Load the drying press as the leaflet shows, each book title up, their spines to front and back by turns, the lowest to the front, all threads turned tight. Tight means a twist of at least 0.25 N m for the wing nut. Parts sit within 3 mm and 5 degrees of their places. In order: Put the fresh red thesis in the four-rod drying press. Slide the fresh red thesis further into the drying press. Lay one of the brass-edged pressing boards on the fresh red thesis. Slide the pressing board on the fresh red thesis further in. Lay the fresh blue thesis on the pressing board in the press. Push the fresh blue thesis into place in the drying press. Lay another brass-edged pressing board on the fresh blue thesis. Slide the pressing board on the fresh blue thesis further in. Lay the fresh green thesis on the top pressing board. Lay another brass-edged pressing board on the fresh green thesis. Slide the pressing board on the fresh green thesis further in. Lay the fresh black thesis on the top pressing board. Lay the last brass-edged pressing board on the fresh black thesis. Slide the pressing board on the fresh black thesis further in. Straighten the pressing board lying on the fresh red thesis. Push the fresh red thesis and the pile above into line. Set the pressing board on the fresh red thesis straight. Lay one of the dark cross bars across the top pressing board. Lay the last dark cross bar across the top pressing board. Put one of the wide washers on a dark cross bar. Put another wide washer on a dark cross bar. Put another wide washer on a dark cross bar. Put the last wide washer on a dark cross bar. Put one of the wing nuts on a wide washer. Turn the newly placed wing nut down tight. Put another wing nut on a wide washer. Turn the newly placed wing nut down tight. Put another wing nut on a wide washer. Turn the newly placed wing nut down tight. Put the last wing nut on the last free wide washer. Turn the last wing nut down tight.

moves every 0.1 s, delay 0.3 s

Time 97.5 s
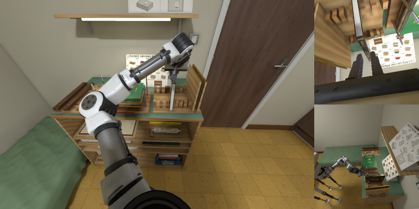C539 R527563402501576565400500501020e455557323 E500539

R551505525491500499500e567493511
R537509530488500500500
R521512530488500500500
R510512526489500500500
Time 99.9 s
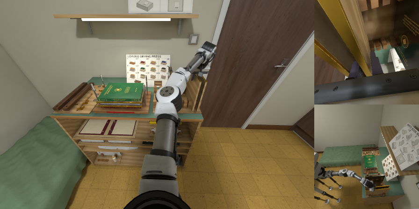C539 R565585428501591541400501501020e512560336 E500539

hold
hold
hold
hold
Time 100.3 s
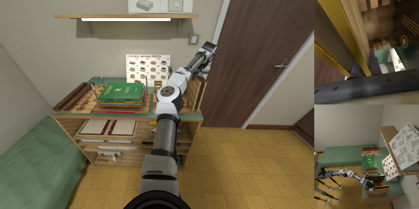C539 R565585428500591541400500501010e513560336 E500539

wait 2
R499488497
R499475493
R500455487501500500500e502474493
R500442483502500500500e502468490
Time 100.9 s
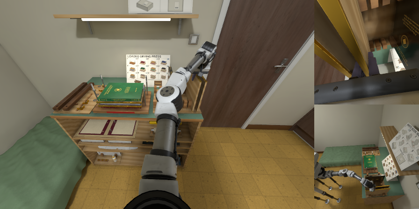C539 R565585428501591541400500501010e513560336 E500539

R500434479504499500500
R500432475505500500500
R500433470507500500500
R499436466508500499500
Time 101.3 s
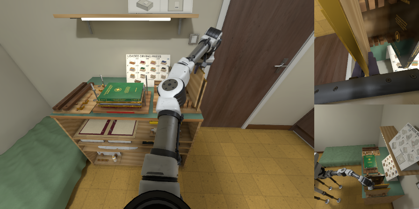C539 R565568423501591541400501501010e514551333 E500539

R499438465510500499500e477473489
R498439465510500500500e480471485
R496439464511500499500e481472485
R490443465511499498500e476476485
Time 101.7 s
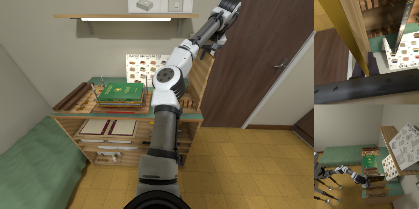C539 R565542411501588548400501500010e510540329 E500539

R471455472513495494500e455486490
R451471482514491490500e435498493
R436488493514489487500e423512495
R431500499512489486500e424521493
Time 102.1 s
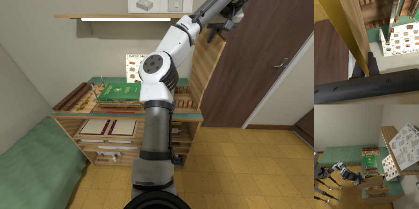C539 R562519396502580560400503499010e502529323 E500539

R430505502511489486500e428528490
R430505502511489486500e434531486
R429504501512488486500e439533483
R430504500512488486500e444536481
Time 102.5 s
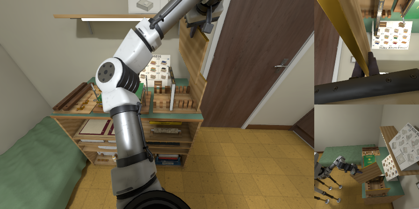C539 R537515393505567574403522487010e475532321 E500539

R430504500512489486500e449537479
R431505501512489486500e454539477
R431507501513488485500e458543475
R432512501514487484500e463548475
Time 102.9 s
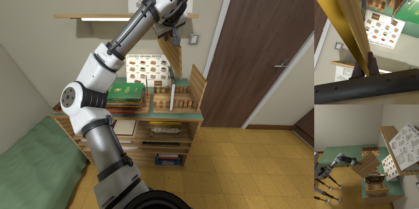C539 R509518394504554584413543477010e450545314 E500539

R434518501515486482500e467557475
R437526501516484481500
R445535502518483479500
R453542502518483478500e492575481
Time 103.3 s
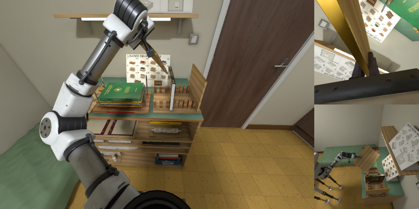C539 R481522394498538592429565472010e433562305 E500539

R462548502518483478500e502578483
R467551501518483478500e513578486
R471553501519483478500e524580488
R472554502518484479500e530576486
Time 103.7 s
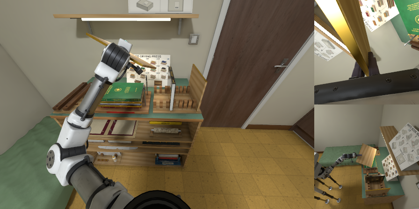C539 R459537395483518597459588477010e425590296 E500539

R477553501515487483500e532566484
R484551500511491488500e531556481
R492541500506495494500e524540483
R497529500e516526485
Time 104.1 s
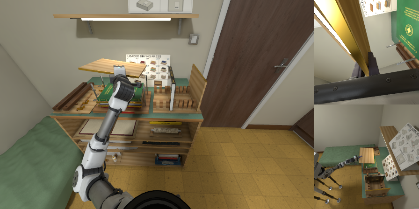C539 R446559396462503592493600494010e434621291 E500539

R499513499e507513491
R500504499502500501500e503506495
hold
hold
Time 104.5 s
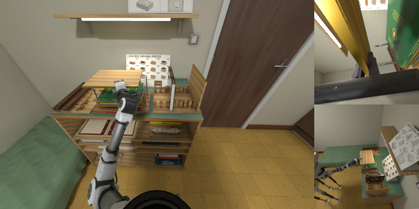C539 R443576396456501590502600499010e443638285 E500539

hold
R500507499502501501500
R500517499502503501500
R500531500e515524479
R499537500503501501500e520526478
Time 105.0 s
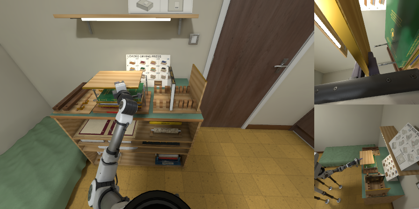C539 R443576396456501590502600500010e444639284 E500539

R500541500
R500538499
R501530499
R500520499
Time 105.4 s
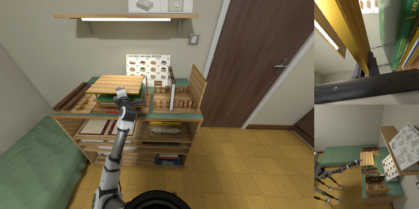C539 R443587396459500591501600501010e449647277 E500539

R500509500
R500502500e500500497
Re498499499
hold
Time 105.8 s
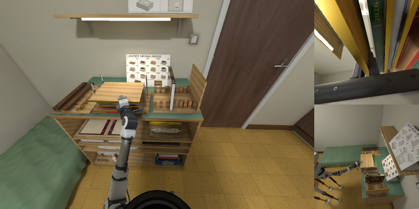C539 R443601396459500591501600501010e458655271 E500539

hold
hold
hold
R499496499
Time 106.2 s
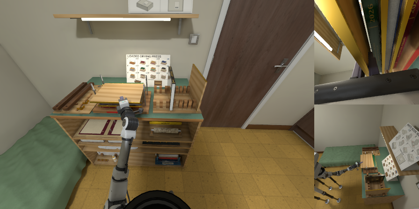C539 R443602396459500591501600501010e458655270 E500539

hold
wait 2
R501503499
R501509499499500500514
R500508500498500500500
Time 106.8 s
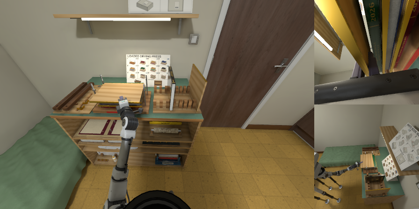C539 R443601396459500591501600501010e457655270 E500539

R500502500
hold
hold
hold
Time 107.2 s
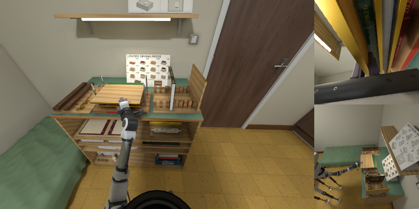C539 R443604396459501591501600499010e458656270 E500539

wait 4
R500502501
hold
hold
hold
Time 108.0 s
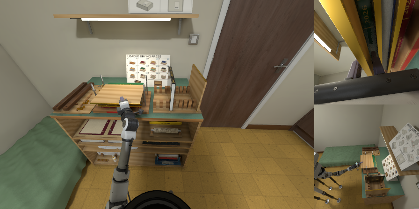C539 R443604396459501591501600499024e459656269 E500539

R497500488
R494500475
R491500463e517514471
R490500460499501502509e517513468
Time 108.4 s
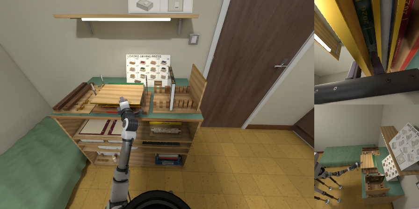C539 R443604396459501591501600499024e459656269 E500539

R491499469494506509500e499503470
R495499482489511517520e472490473
R497499492486515522500e448474473
R498500495484516524531e436462472
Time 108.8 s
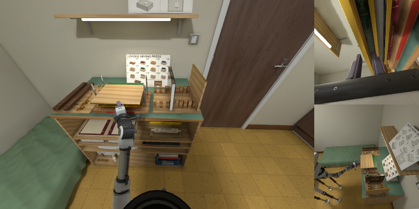C539 R440605383459501591500600499024e465661259 E500539

R498500496483517525500e433450473
R498501496483517526513e435441474
R498501496483517526500e440433477
R497501496483517525505e447427481
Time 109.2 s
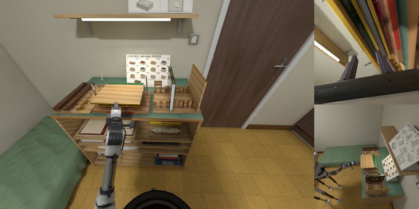C539 R439604378475508596472595484052e449653249 E500539

R498501498483517525500e455423487
R498502500484517525500
R499503503484517525500
R499503504483517525500
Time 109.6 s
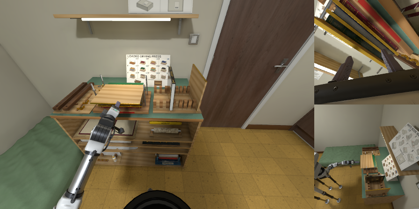C539 R438604376492525596436572475070e425627239 E500539

R499502505483517525500
R498502505484517525500e491433517
R497502504485515522500
R498502504487512519500
